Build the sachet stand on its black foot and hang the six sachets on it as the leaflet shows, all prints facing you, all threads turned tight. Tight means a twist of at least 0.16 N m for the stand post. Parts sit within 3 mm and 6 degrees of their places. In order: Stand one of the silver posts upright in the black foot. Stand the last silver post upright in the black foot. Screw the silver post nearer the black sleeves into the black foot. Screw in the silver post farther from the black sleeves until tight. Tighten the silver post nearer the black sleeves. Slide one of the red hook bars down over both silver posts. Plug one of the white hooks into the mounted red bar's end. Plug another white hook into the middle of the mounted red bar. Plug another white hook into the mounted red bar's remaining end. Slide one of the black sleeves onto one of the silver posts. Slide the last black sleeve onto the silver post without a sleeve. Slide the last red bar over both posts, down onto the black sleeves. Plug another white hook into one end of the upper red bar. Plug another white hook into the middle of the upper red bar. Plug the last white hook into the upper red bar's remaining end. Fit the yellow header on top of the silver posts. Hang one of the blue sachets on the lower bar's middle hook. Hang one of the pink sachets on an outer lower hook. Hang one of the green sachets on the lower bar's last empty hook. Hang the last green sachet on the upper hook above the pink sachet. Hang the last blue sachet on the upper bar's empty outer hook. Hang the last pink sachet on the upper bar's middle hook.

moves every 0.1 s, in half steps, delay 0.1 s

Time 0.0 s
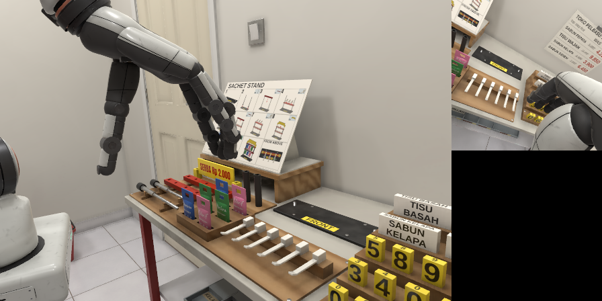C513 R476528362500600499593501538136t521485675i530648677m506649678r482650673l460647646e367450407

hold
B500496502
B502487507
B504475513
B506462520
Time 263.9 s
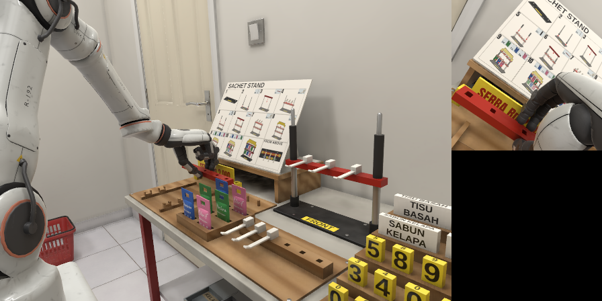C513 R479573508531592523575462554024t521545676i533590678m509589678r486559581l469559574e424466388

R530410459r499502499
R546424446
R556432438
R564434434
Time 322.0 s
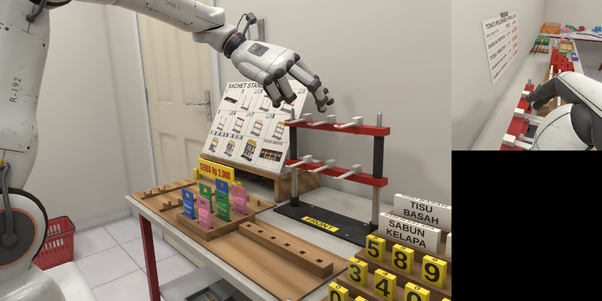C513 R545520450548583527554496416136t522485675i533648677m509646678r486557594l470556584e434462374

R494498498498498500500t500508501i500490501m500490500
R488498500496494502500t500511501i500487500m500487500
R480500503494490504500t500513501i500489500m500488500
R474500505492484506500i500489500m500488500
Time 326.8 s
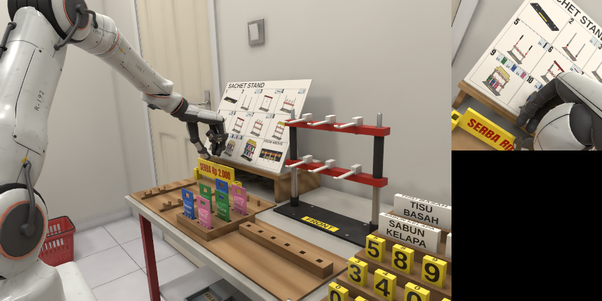C513 R487565520518598512580479557016t521548677i534585678m509586677r486557593l470556584e428471396

hold
hold
R500506498502498500500
R502518500
R504530500
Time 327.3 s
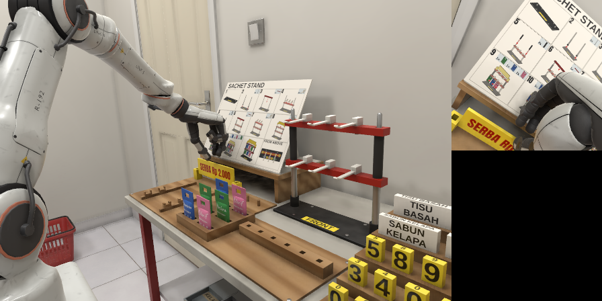C513 R487565520518598512579478557016t521548677i534585678m509586677r486557593l470556584e429471396

R504536502
R504532500
R502520500
R500506498
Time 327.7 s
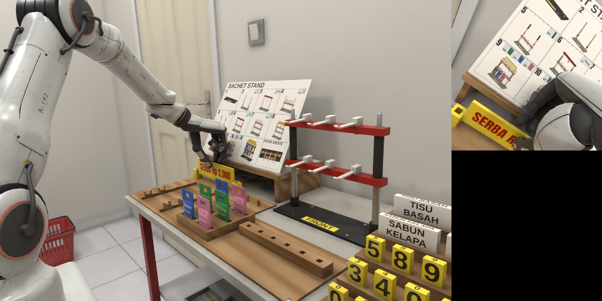C513 R488573521518598512579479557016t521548677i534585678m509586677r486557593l470556584e430474399

hold
hold
hold
Rt500503500i500496500m500498500
Rt500505500i500494500m500496500
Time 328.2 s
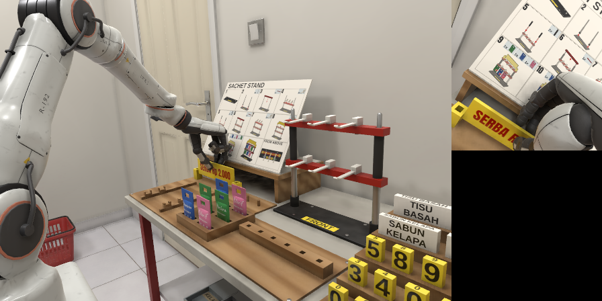C513 R488574521518598513579478557016t521548677i534585678m509586677r486557593l470556584e430474400

Ri500494499m500496500
Rt500504500i500494499m500496500
Rt500504500i500495500m500496500
Rt500499500i500501500m500496500
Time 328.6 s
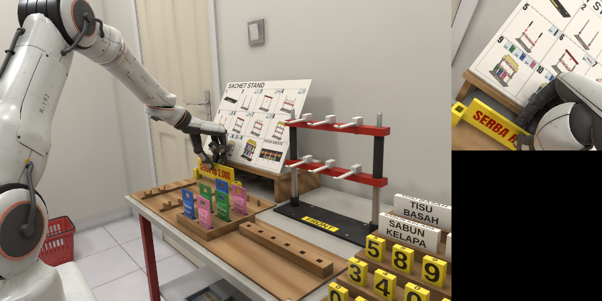C513 R488574521518598513579478557006t522553677i534579678m509581678r486557593l470556584e430474400

Rm500495501
Rt500505499i499496499m500499500
Rt501514496i499492498m500497497r500501498l500500498
Rt502520493i498489497m499494495r500500496l500500496
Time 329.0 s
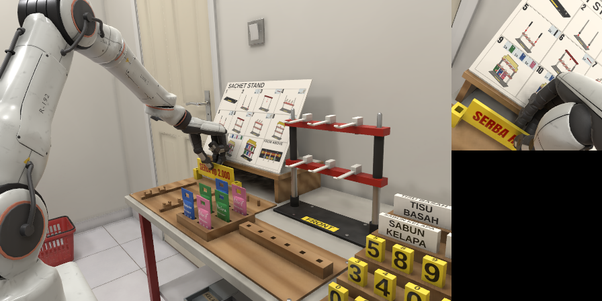C513 R488574521518598513579478557004t522552677i534578678m509577679r486557593l470556584e430474400

Rt502521492i498489496m499492495r500500496l501500496
Rt502520493m499491496r500500496l501501496
R500496498r500500496l501501496
R500488498r500501496
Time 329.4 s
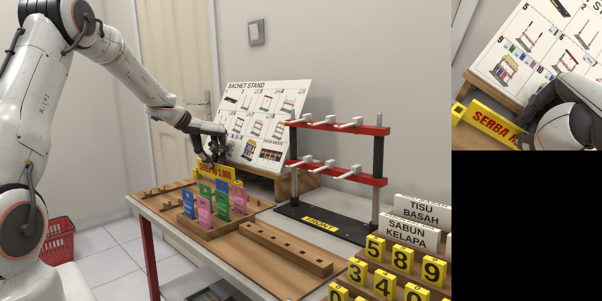C513 R488574521518598513579478557001t521555676i534577678m509578677r486557589l470556580e430474400

R500476496r500501496l500501497
R500452494r499501496l500501497
R500432492
R500412488r499501497l500501497
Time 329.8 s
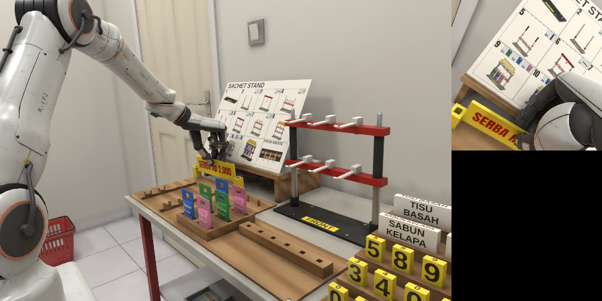C513 R488569521518598513579478557001t521555676i534576678m509578677r486558583l470558575e429472398

R501402484
R501396482r500502498l500501498
R505394480
R515400469
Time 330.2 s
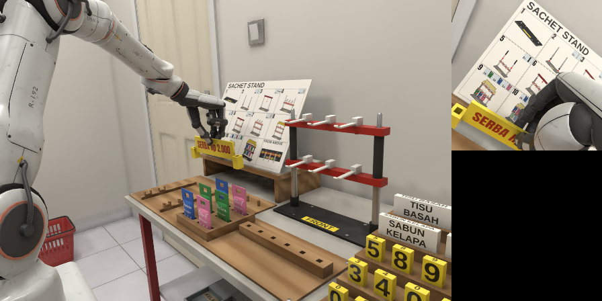C513 R488549518518598513579478557001t521555676i534576678m509578677r486559580l469559572e428468390

R526412459i497489496r500502499
R540420446
R550426440
R556428436
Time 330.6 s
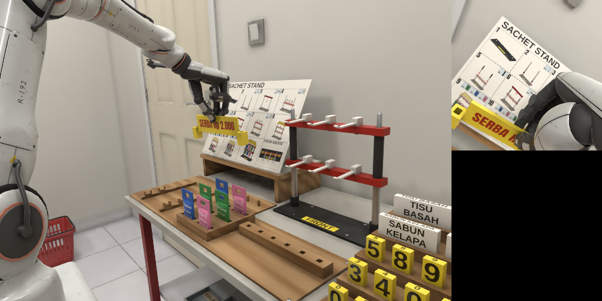C513 R493530510518598513579478557001t521555676i534576678m509578677r486561579l469559572e427463381

R556430436
R556430436
R556430434
R556430434
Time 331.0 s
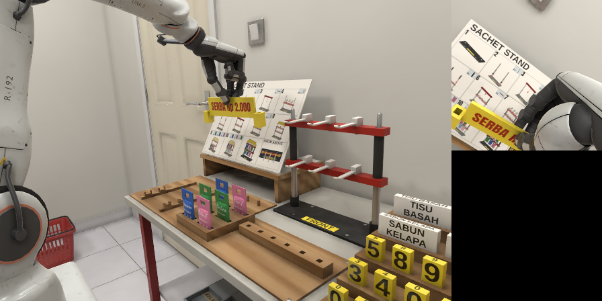C513 R505515497518598513579478557001t521555676i534576678m509578677r486561579l469559572e428460372

R555432432498502500500
R559444432
R563460430
R569476427
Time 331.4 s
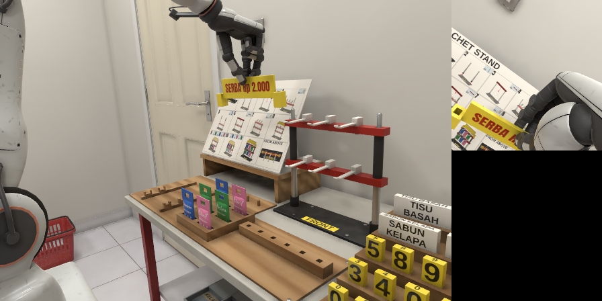C513 R518502482517598512580479557001t521555676i534576678m509578677r486561579l469559572e428459365

R573488423
R573498423
R575498421
R577496419
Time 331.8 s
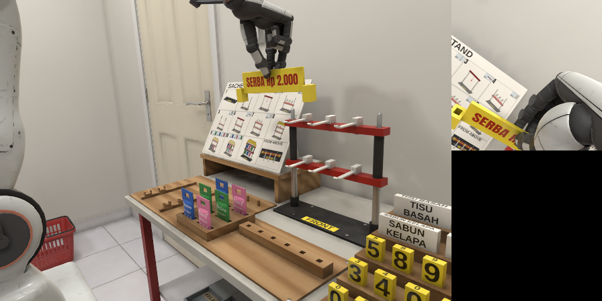C513 R533499467517598512580479557001t521555676i534576678m509578677r486561579l469559572e429458362

R577496421
R571498425t503519494
R569504429
R560510442
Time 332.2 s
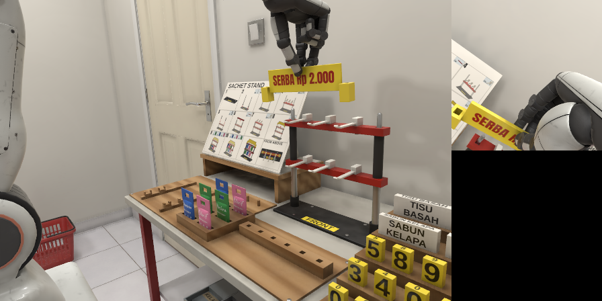C513 R550499450517598512580479557001t521555676i534576678m509578677r486561579l469559572e433459360

R550512456
R533510471
R519508483
R508502492
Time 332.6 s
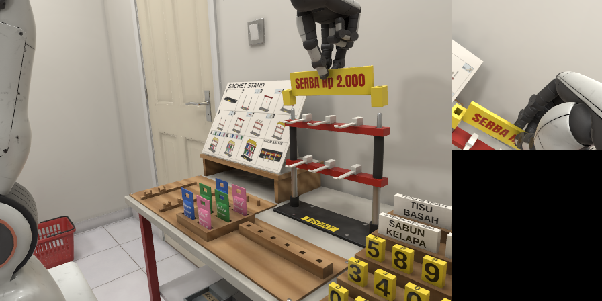C513 R561502441517598512580480557001t521555677i534576678m509578677r486561579l469559572e437460360

hold
R498498498500500498500
hold
hold
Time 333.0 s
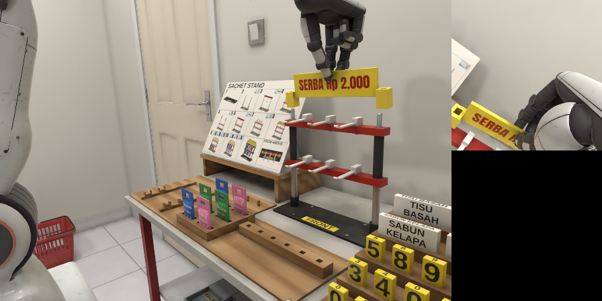C513 R562503440518598511580479557001t521555677i534576678m509578677r486561579l469559572e438460360

R498498500498502504500
R500500502496504508500
R502504504494506512500
R502506504494508512500
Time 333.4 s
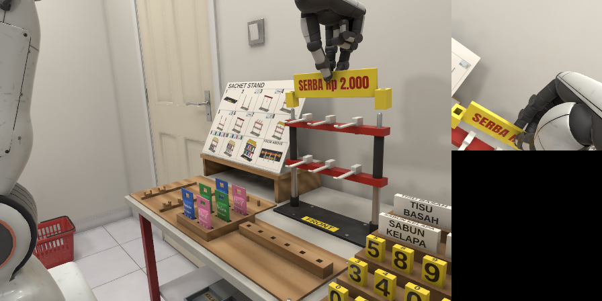C513 R562503440515598510581482556001t521555677i534576678m509578677r486561579l469559572e439460361

R500508502496506508500
R498510498498502504500
R498510498
R500508498t504519493i497488495m499492496
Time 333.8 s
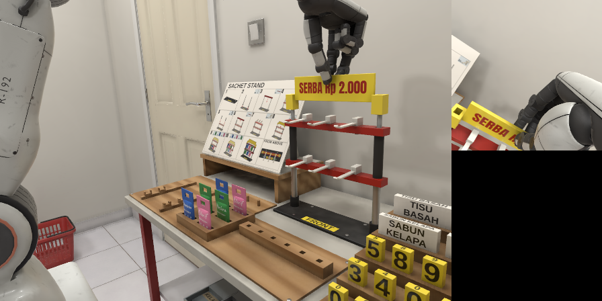C513 R562505441509599507584489553001t521555677i534576678m509578677r486561579l469559572e443462364

hold
R498498498
hold
hold
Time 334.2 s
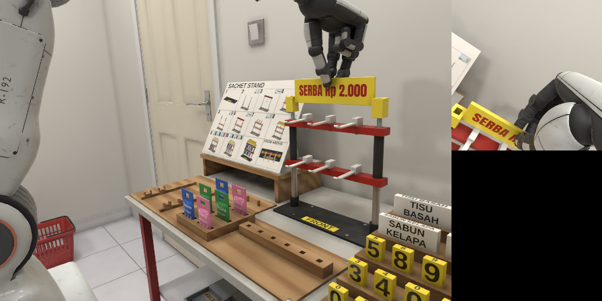C513 R562506441509599507584489553001t521555677i534576678m508578677r486561579l469559572e443462364

R500504500498500502500
R500512500498500504500
R502520500496500504500
R500520498
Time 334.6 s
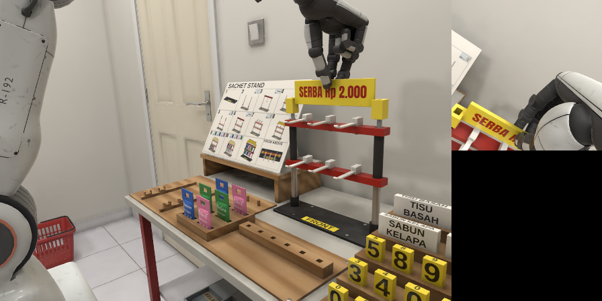C513 R562508441507600506584491553001t521555677i534575678m508578677r486561579l469559572e444462364

R498514498498500502500
R498508498
hold
hold
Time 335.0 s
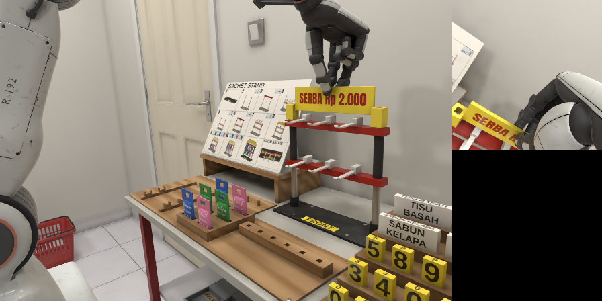C513 R562512441506600504584493553001t521555677i534575678m508578677r486561579l469559572e445463365

hold
Rt503515495i498491497m500494498
Rt501505499i499497499m500498499
Rt500499500i500501500m500501500
Rt500499500i500501500m500501500
Rt500499500i500502500m500502500
Rt500498500i500502500m500502500
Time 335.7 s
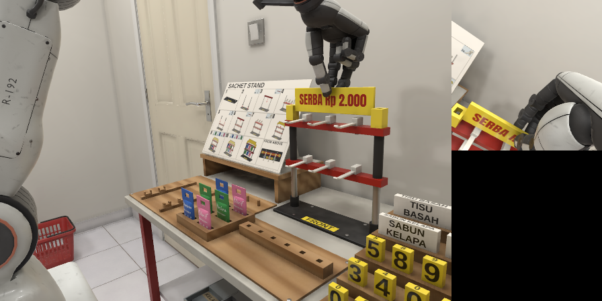C513 R562512441506600504584493553005t521552677i534577678m509579678r486561579l469559572e445463365

Rt500495500i500507500m500506500r500499502l500499502
Rm500505500
Rm500503500r500497508l500499506
Ri500502500r500498506l502496506
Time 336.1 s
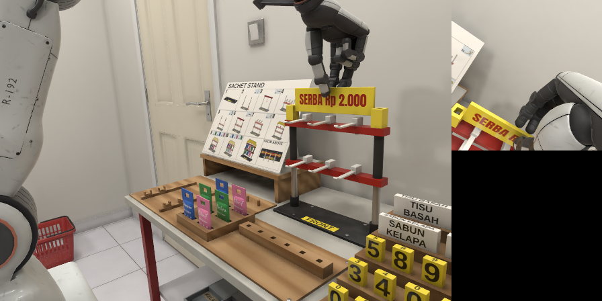C513 R562512441505600504584493553015t521548677i534584678m509585678r486560581l469558574e445463365

Rr500496506l501498507
R496488496r500498505l501499506
R492472492
R481456485r500500503
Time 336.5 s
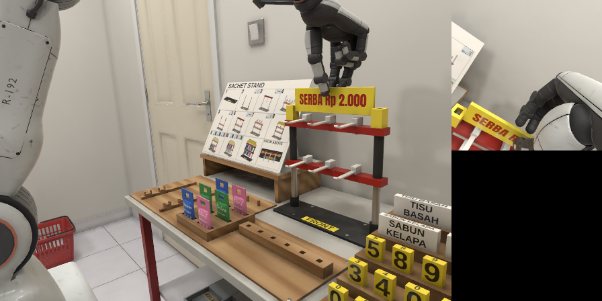C513 R562510440505600504584493553016t521547677i534585678m509585678r486556590l470555583e445463365

R473452479r500501502l500500501
R473458479r500501502
R477474483
R488488490
